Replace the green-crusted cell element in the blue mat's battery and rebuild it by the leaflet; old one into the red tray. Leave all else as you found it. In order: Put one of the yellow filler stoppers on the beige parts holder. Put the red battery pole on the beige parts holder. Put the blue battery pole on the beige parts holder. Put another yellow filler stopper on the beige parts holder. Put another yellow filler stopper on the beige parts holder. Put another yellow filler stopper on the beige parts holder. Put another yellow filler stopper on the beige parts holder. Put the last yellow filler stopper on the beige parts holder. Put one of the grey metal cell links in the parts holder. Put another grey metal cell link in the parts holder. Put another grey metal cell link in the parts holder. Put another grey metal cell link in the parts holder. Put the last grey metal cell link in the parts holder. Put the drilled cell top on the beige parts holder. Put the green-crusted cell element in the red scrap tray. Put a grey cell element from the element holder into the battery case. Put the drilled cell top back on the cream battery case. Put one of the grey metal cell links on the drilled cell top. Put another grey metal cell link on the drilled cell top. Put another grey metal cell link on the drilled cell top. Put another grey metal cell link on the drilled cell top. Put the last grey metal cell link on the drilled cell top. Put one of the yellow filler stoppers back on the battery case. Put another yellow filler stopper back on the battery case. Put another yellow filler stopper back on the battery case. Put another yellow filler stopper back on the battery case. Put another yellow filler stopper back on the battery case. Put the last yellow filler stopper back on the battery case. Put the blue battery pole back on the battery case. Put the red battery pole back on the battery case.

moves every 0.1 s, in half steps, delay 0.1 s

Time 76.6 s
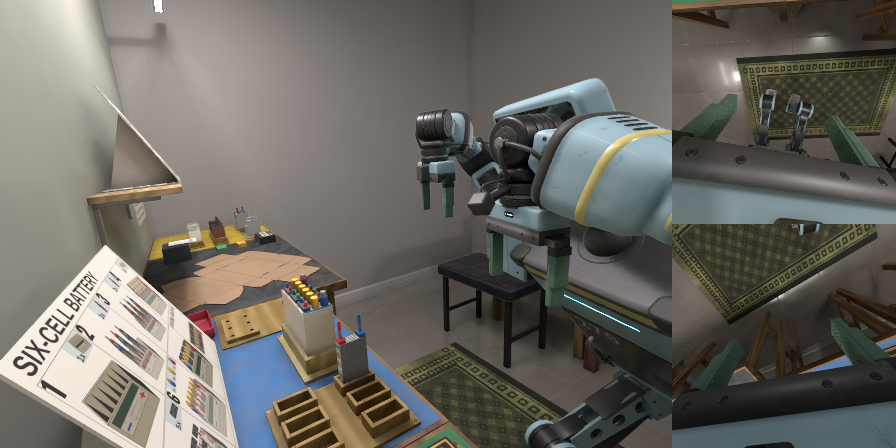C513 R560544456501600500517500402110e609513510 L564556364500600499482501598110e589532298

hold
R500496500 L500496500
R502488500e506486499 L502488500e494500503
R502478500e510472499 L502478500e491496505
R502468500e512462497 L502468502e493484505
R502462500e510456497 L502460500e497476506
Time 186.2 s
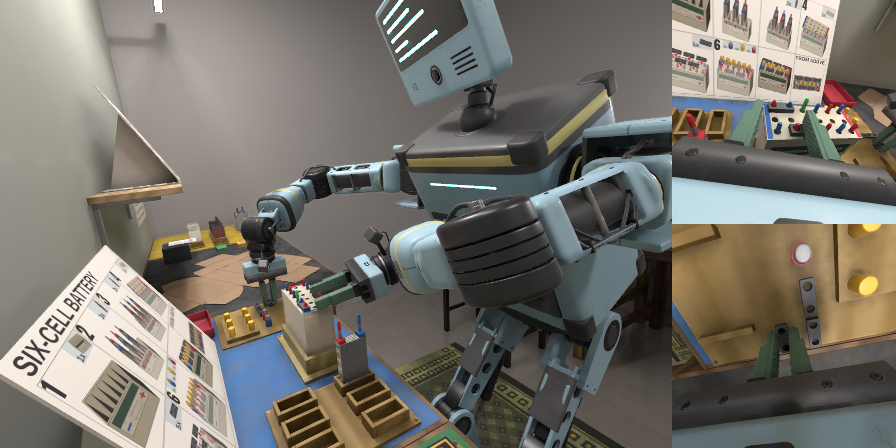C513 R443600460500600500411500454013e482521523 L482565392405522480479497598050e537527330

R498506500500500500509
hold
hold
R500488500
R500458500
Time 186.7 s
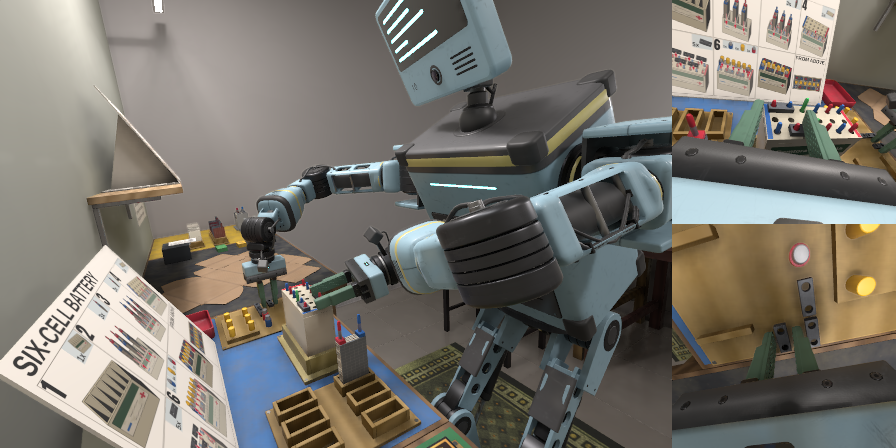C513 R443600460500600500411500454022e482521523 L482565392405522480479497598050e537527330

R498422498
R500400498
R501390496
R504390490e504458503
R510396477
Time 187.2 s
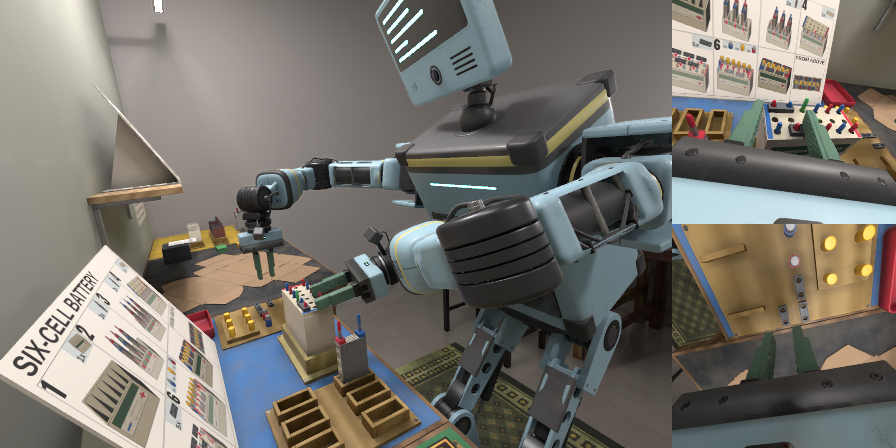C513 R443576459500600500411499454022e484515526 L482565392405523480479497598050e537527330

R519404459
R529422436
R538450417
R542476405e476474437
R545492400e475476427
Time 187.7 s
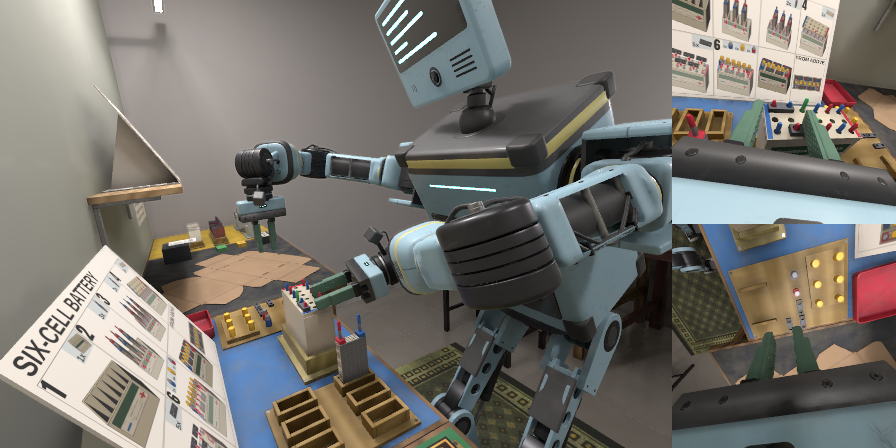C513 R451555444500600500411500455022e481506518 L482565392405523480479497598050e537528329

R547500398e478482425
R549504399e479486416
R547500398
R545500398
R547502398
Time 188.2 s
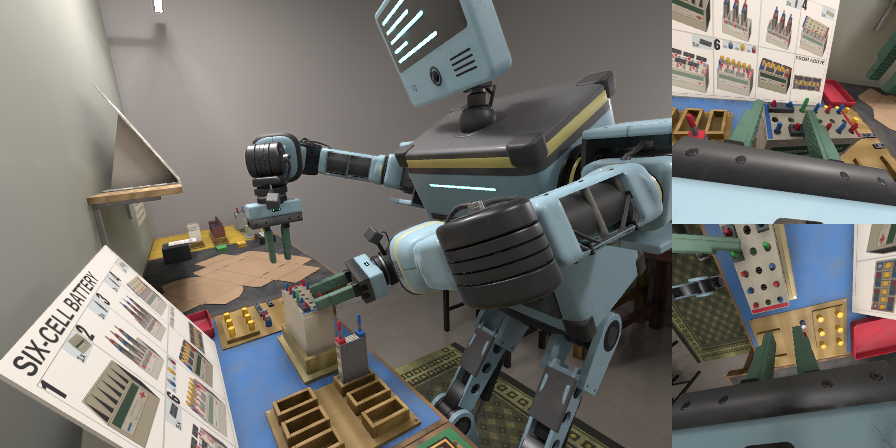C513 R465555416500600500411500455022e475500496 L482565392405523480479497598050e537528330

R547502398
R544510402e505490406
R541524409e508498412
R529544432
R514566466
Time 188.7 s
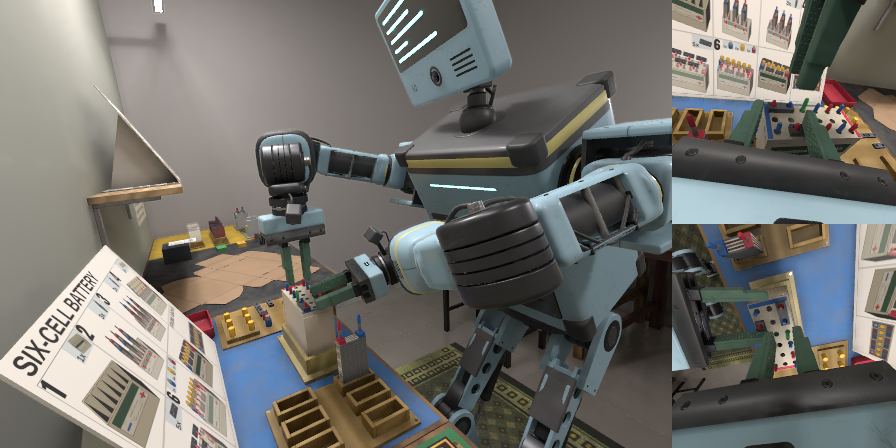C513 R478558391500600500411500454022e475499471 L482565392405523480479497598050e537528330

R501566494
R496544501
R496522499
R498508500
hold
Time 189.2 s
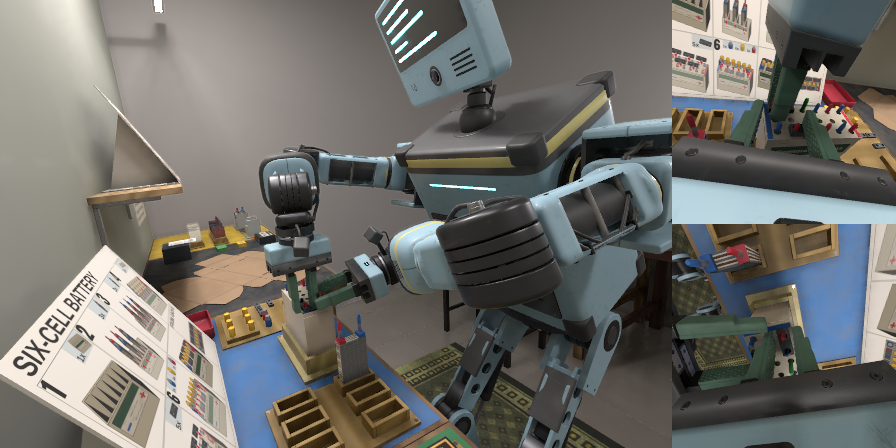C513 R479569388500600500411500454022e474505466 L482565392405523480479497598050e537527330

hold
hold
R498502500500500500478
hold
hold
hold
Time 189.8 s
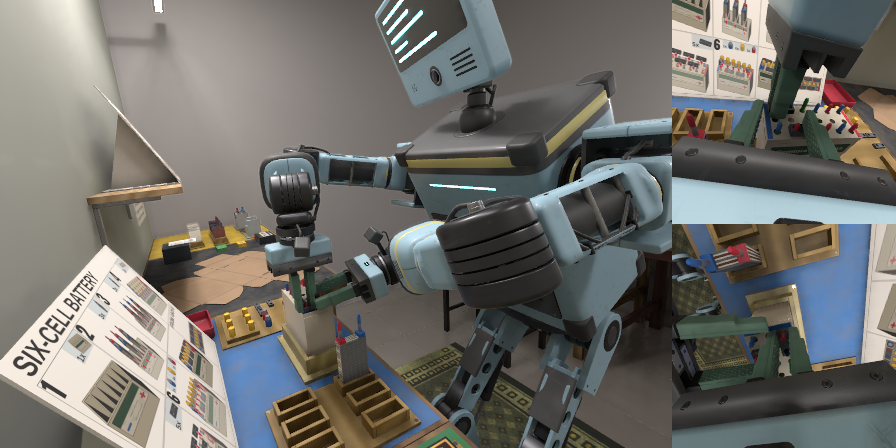C513 R479569389500600499411500454013e474505466 L482565392405523480479497598050e537527330

hold
hold
R498486500
R500470500
R500456498
R498450500
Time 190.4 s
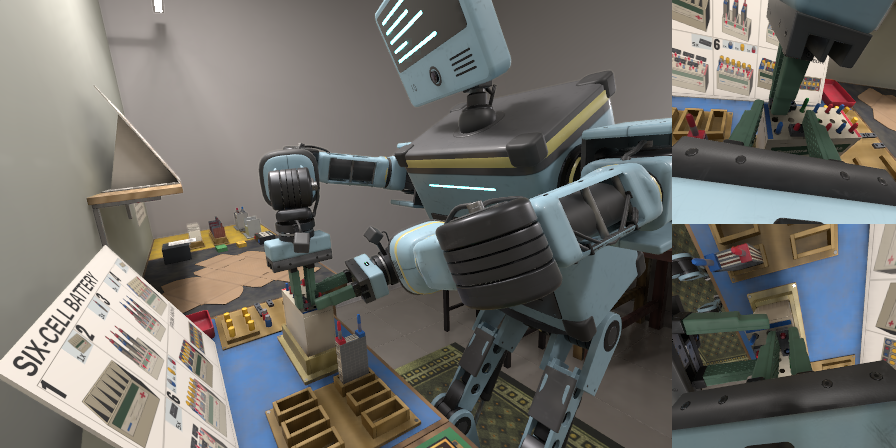C513 R479565389500600500411500455013e475503466 L482565392405523481479497598050e537527330

R494436511
R485444528
R471474554
R459496580e493498580
R453502592e496502588
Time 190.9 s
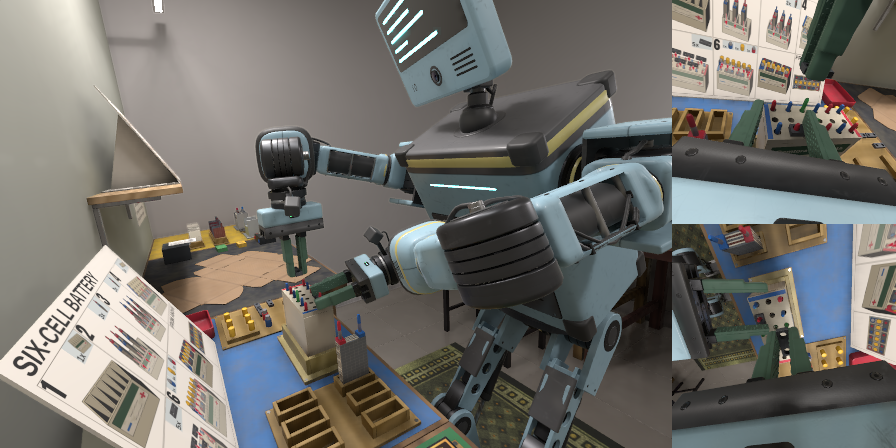C513 R475555397500600499411499454013e475499473 L482565392405523481479497598050e537527330

R452500594e500506589
R453502592502500498500e504508586
R453502592
R452504594
R452504594 L504524499
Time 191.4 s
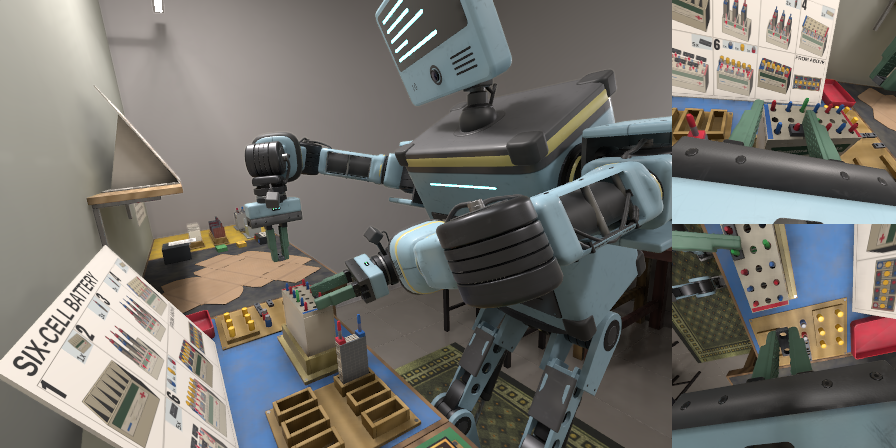C513 R462554422500600500411500455013e475500497 L482565392405523481479497598050e537527330

R453512590500500500500 L504508499
R456528586 L502490498
R464552573e518522552 L502472500
R472572558 L502462500
R480588537 L502476500
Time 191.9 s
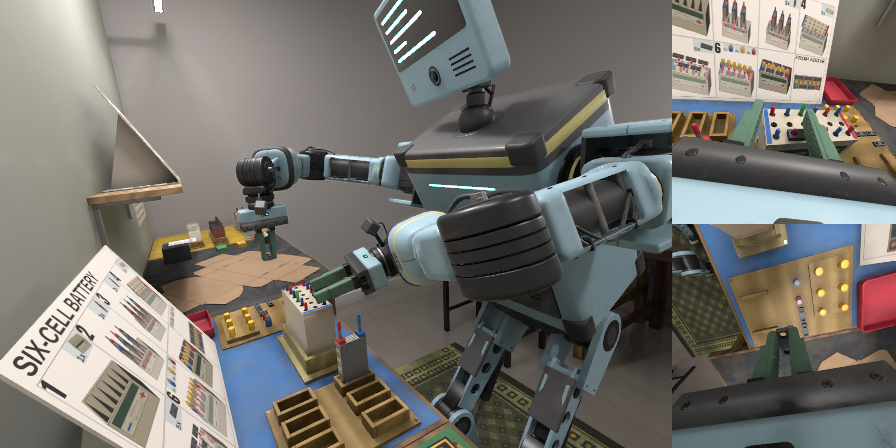C513 R451563445501600500411500455013e480506516 L482561392406526480480500598050e537525329

R486600522
R494604511
R497602504
R500596500e492530487
R500584500
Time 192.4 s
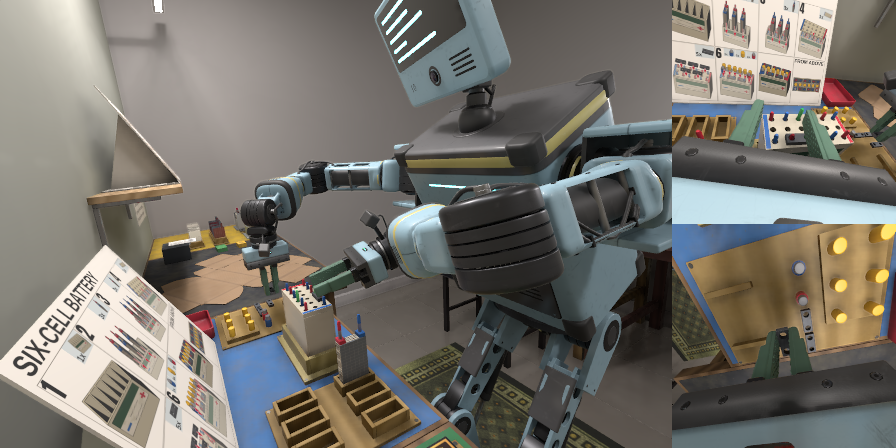C513 R448589449501600500411501454013e480517519 L482559392406527480480501598050e537523328

R500558500
R500534500
R500514500
hold
hold
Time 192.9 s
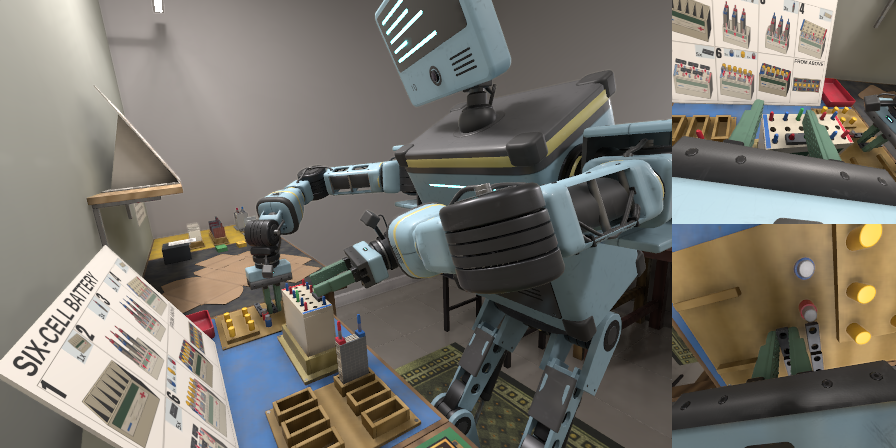C513 R448600449500600500411500454013e479521517 L482559392406527480480501598050e537523329

R502506500500500500510 L498502500500500500460
R500506500500500500509 L500500500500500500460
R502506500 L500500500500500500460
L500500500500500500472
hold
hold
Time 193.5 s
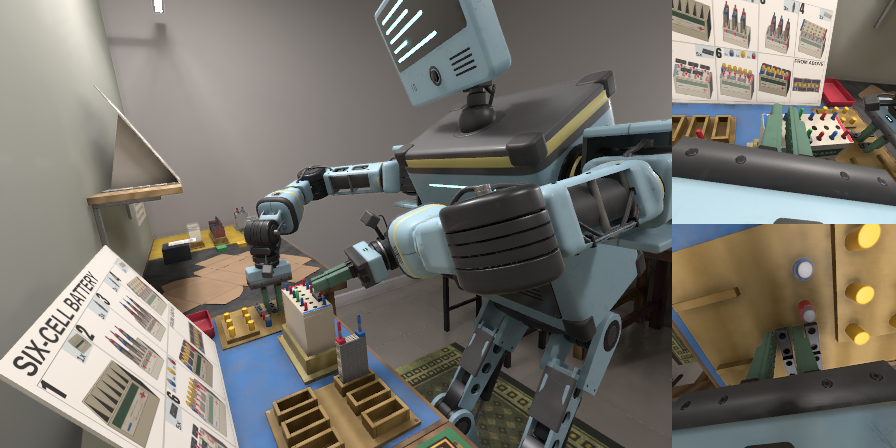C513 R448600449500600500411500454022e479521517 L482559392406527480480501598000e537523329

R504500501 L500500498
R504476501 L510500487
R502442500 L518504477e511496480
R500412498 L518518479e510506485
R503398494 L510532489e505518495
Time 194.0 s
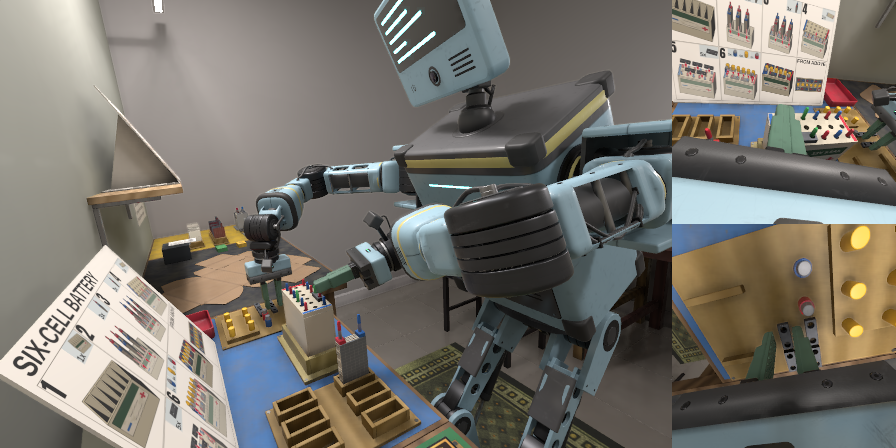C513 R448594449500600500411500454022e479519518 L484559389406527480480501598000e538523326

R508396487 L503534496e500516502
R518402477 L500530500
R531416458 L500520500
R543432438e488464460 L500516498
R551460423e484468447 L500518498
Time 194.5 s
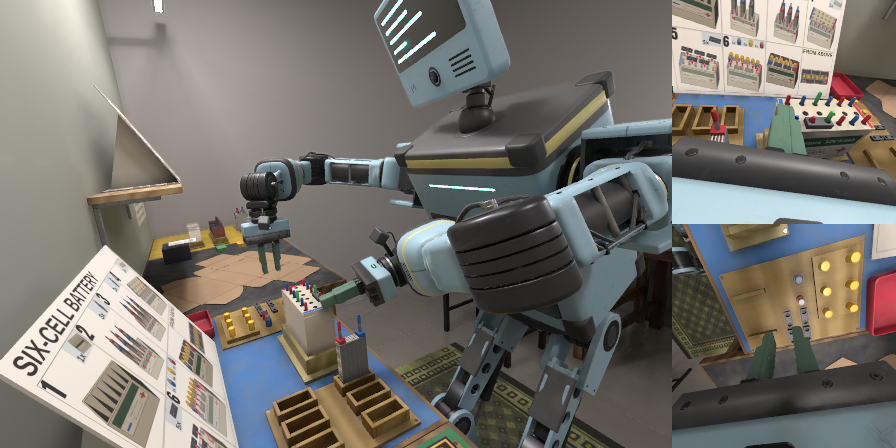C513 R453566442500600500411499455022e479508514 L485566388406526480480501598000e539527326

R556480416e480476434 L500524500500500498500
R559498414e481486430
R557498410 L502524498
R559502412
R557500410
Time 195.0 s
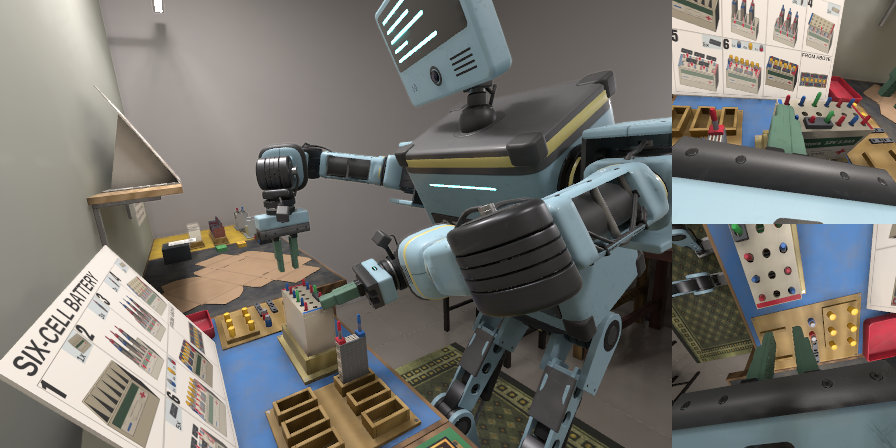C513 R468562422500600500411500455022e475503499 L485566388405523480479500598000e539528326

R557502410 L500524498
R556506416e500490415
R541524436
R525540459
R509540481
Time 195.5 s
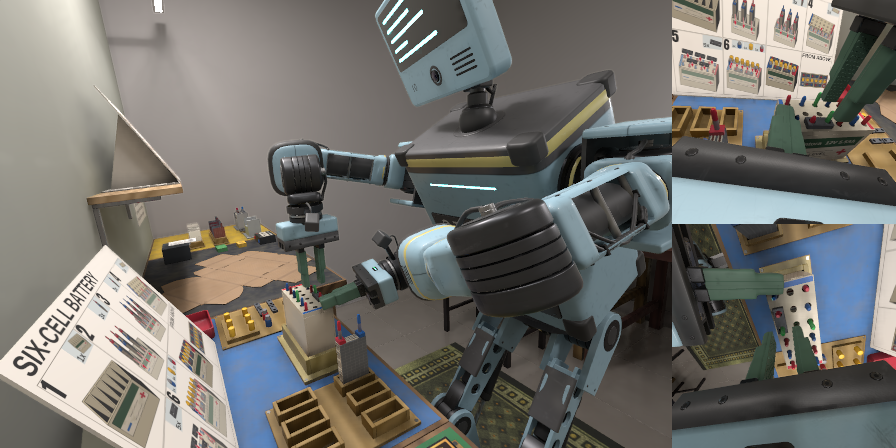C513 R483564400500600500411500454022e474502477 L485566388405523480479500598000e539528326

R501524494
R498510500
hold
R496502499
hold
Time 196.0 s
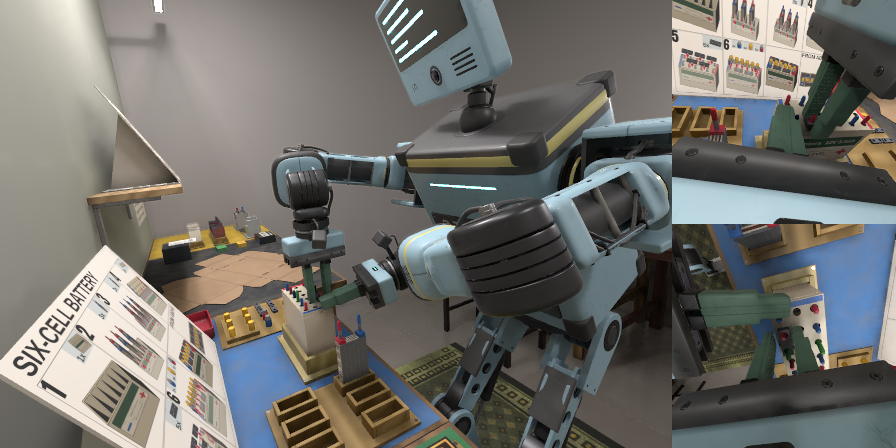C513 R485569398500600500411500454022e473505474 L485566388405523480480500598000e539528326

hold
R494502499
hold
R494502499
hold
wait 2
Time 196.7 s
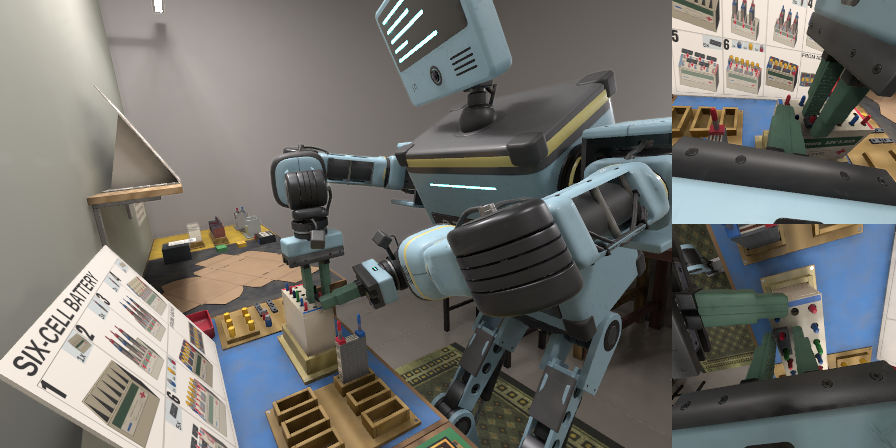C513 R485569398500600500411500454022e473505475 L485566388405523480480500598000e539528326

R498502500500500500478
hold
hold
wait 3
R498486500
R500470500
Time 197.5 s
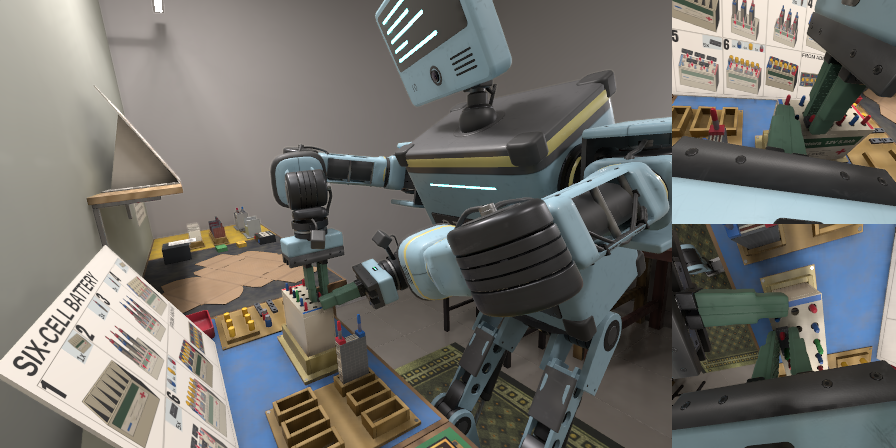C513 R485569398500600500411500455013e473505475 L485566388405523480480500598000e539528326

R500458500
R498456502
R485458520
R469456544
R453476565e502492565
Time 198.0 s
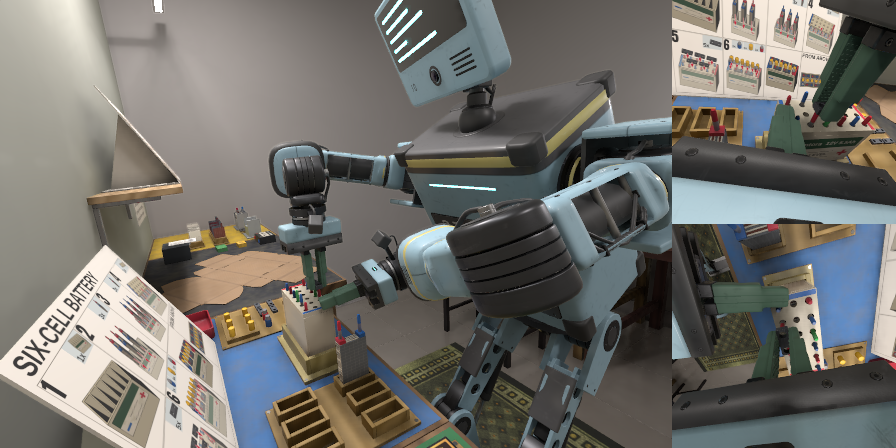C513 R483562399500600499411500454013e474502477 L485566388405523480480500598000e539528326

R443510578e500510575
R438518581e504514578
R436508581e509510581
R440510583e510516573
R440510579e513514567
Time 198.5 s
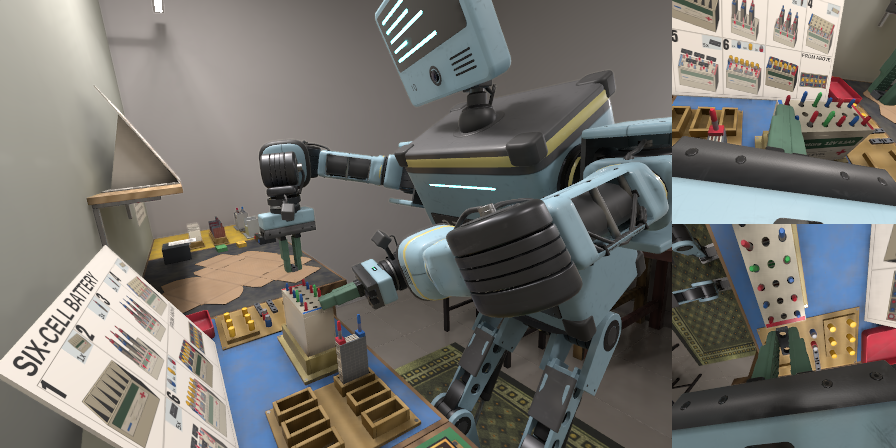C513 R467560422500600500411500455013e475504501 L485566388405523480480500598000e539528326

R443532574
R451556565 L500520498
R462574548 L500500498
R473590530 L500478500
R485598516 L494460509e495474505
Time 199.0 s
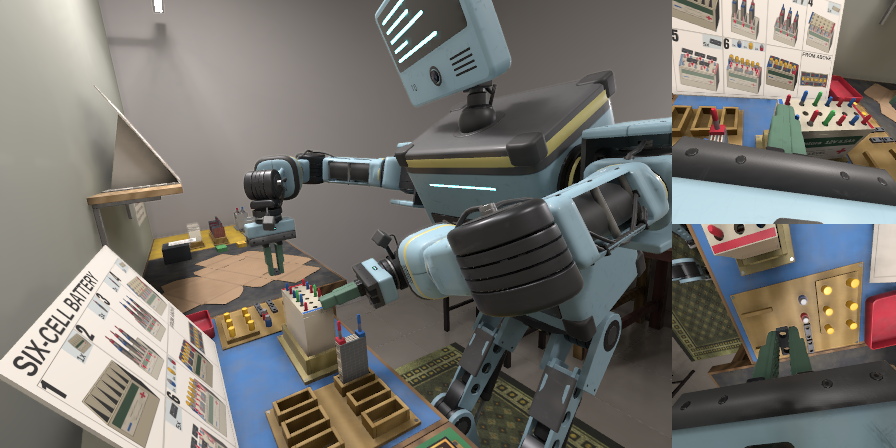C513 R455571438500600500411500454013e478510512 L485566388405525480480501598000e539527326

R495598507e497534495 L493458521e489476518
R497592504e495530491 L488476537e483490532
R498580500e496528489 L483492542500498500500e477498541
R500560500 L488502526e485506528
R500532500 L496500510500500500500
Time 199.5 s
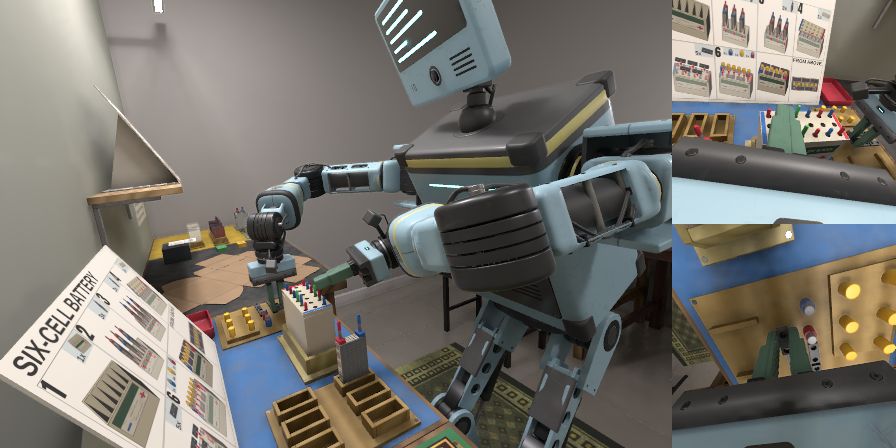C513 R453596440500600500411500454013e477520511 L483559394406527480479501598000e535523331

R502512500
hold
hold
hold
R502506500500500498510
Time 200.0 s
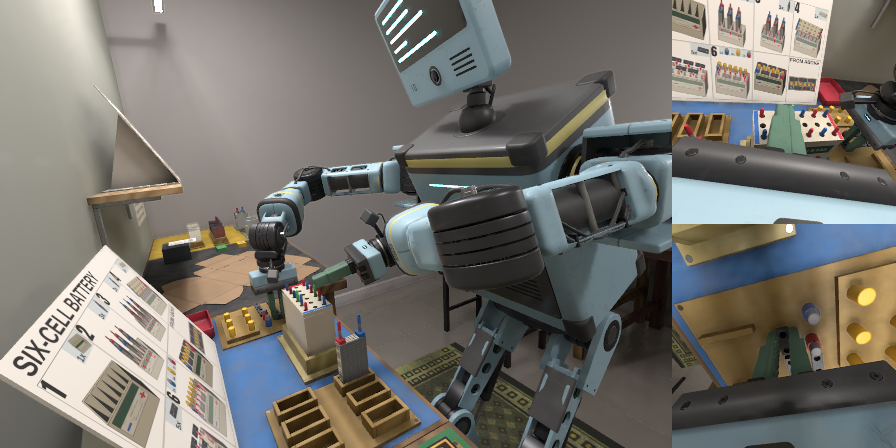C513 R453600440500600500411500454013e476521511 L482559396406527480479501598000e535524333

R502506500500500498509
hold
hold
R500490500 L498508500
R500464500 L498520500
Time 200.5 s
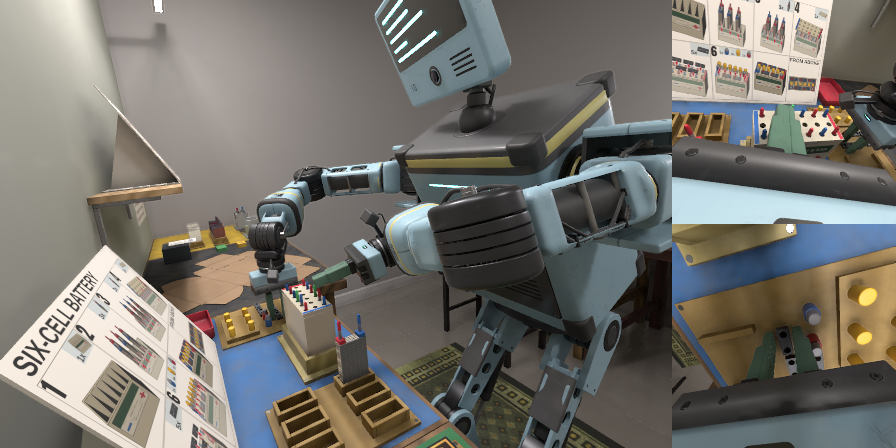C513 R453600440500600500411500454022e476521511 L482559396406526480479501598000e535524333

R500432498 L500526500
R502410498 L502522498
R505402495 L500518498
R508402489 L500520500e499508504
R514408476 L500524500500500498500e497504504
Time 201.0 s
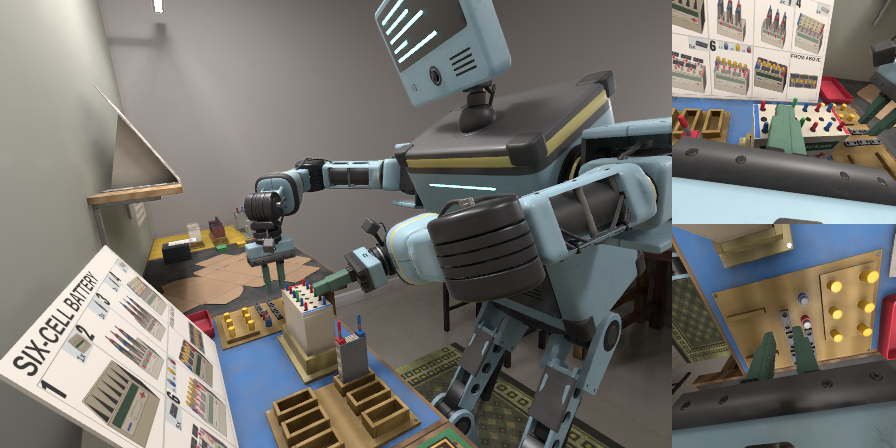C513 R454576439500600500411500454022e478512513 L482563395405525479479500598000e535527333

R521416459e496458473 Le500508502
R532436442e491464456
R540456430e489470445
R547478421e487478433
R548490415e488484427
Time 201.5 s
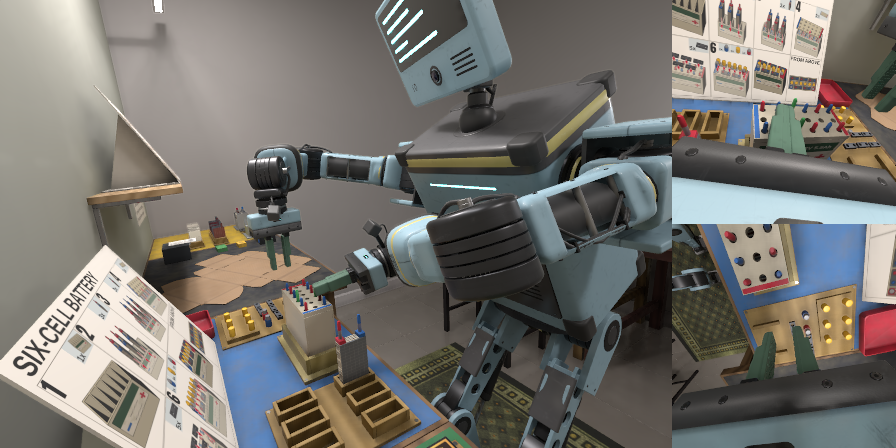C513 R464560423500600500411500455022e475503500 L482563395405523479479499598000e535527333

R548500415e490488423
R548502417
R541504426
R531514444
R517516468
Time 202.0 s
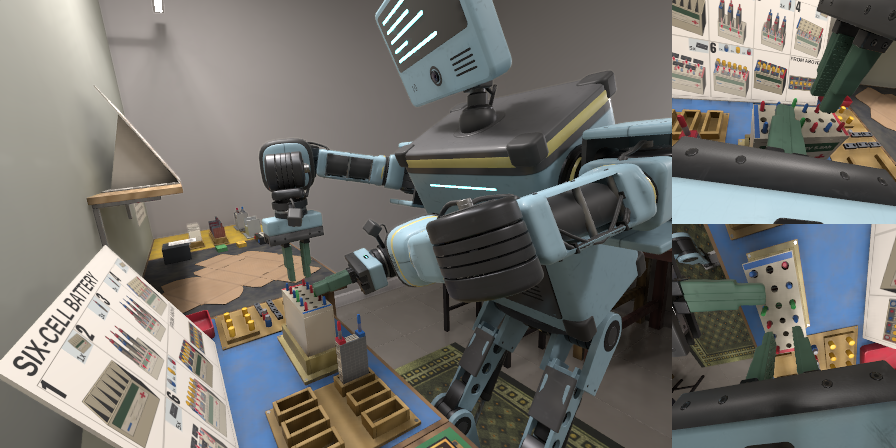C513 R476561404500600501411500454022e473502483 L482563395405523479479499598000e535527333

hold
R498502498
hold
hold
R498502500500500500540
R498502500500500500540
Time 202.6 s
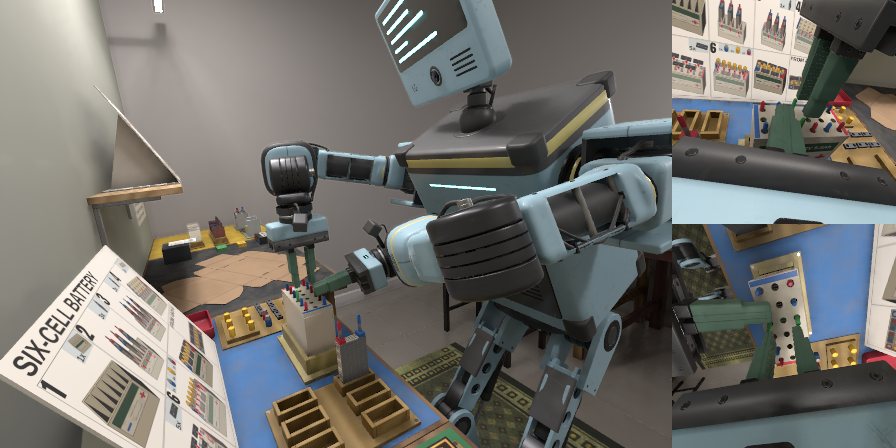C513 R478562402500600500411500455022e473502479 L482563395405523479479499598000e535527333

R498500500500500500540
R496500499500500500527
hold
hold
R498508500
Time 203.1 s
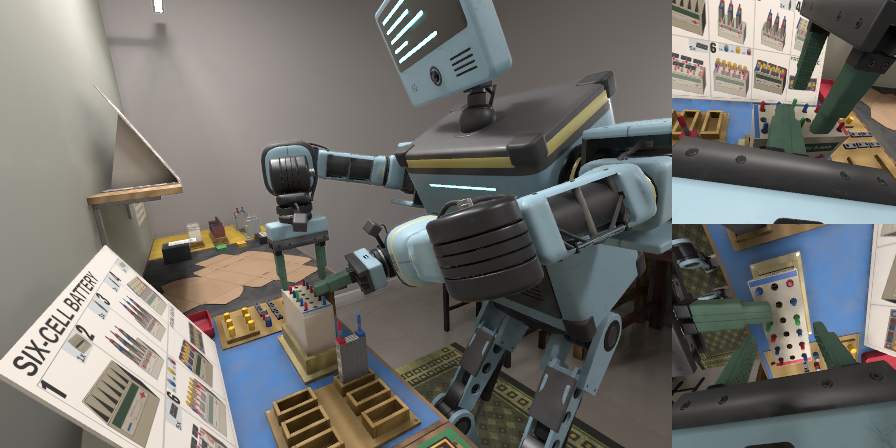C513 R478562402500600500411500455070e473502479 L482563395405523479479499598000e535527333

R498518500
R496524499
R494526499
R496528499
R496528499500498500500
